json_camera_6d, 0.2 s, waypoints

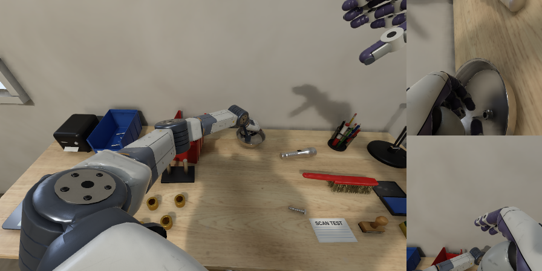R 202 -138 225, -68 23 70, 25 -82 51, 96, tips 15 -12 123, 21 106 124, 4 106 125, -13 107 122, -28 104 102. L 228 5 921, -9 48 87, -96 18 -20, 6, tips 18 -32 107, 18 -62 108, 6 -44 74, -10 -40 66, -21 -39 59. Base. Camera 649, 0 -74 -68
{"right": {"position": [0.202, -0.138, 0.225], "rotation": [-0.692, -0.524, -0.496, 0.252, -0.820, 0.514], "gripper": 0.096, "thumb": [0.015, -0.012, 0.123], "index": [0.021, 0.106, 0.124], "middle": [0.004, 0.106, 0.125], "ring": [-0.013, 0.107, 0.122], "little": [-0.028, 0.104, 0.102]}, "left": {"position": [0.228, 0.005, 0.921], "rotation": [0.250, 0.858, -0.449, -0.964, 0.178, -0.198], "gripper": 0.006, "thumb": [0.018, -0.032, 0.107], "index": [0.018, -0.062, 0.108], "middle": [0.006, -0.044, 0.074], "ring": [-0.010, -0.040, 0.066], "little": [-0.021, -0.039, 0.059]}, "base": [0.000, 0.000, 0.000]}

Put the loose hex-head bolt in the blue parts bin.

{"right": {"position": [0.202, -0.138, 0.225], "rotation": [-0.693, -0.524, -0.496, 0.252, -0.820, 0.514], "gripper": 0.096, "thumb": [0.015, -0.012, 0.123], "index": [0.021, 0.106, 0.124], "middle": [0.004, 0.106, 0.125], "ring": [-0.013, 0.107, 0.122], "little": [-0.028, 0.104, 0.102]}, "left": {"position": [0.229, -0.012, 0.899], "rotation": [0.167, 0.865, -0.474, -0.985, 0.125, -0.119], "gripper": 0.007, "thumb": [0.017, -0.032, 0.106], "index": [0.018, -0.062, 0.108], "middle": [0.006, -0.044, 0.074], "ring": [-0.010, -0.040, 0.066], "little": [-0.021, -0.039, 0.058]}, "base": [0.000, 0.000, 0.000]}
